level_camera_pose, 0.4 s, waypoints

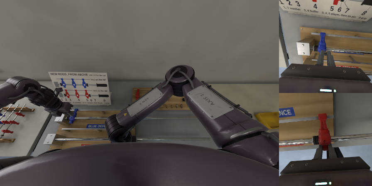R -70 634 63, 0 100 -2, 100 0 1, 19. L -436 576 225, 0 100 0, 100 0 0, 10. Base. Head 0 56. Camera 713, 0 83 56, 100 0 0
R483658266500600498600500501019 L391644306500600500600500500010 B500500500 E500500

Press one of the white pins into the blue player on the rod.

R479658266500600497600500501011 L387644305500600500600500500000
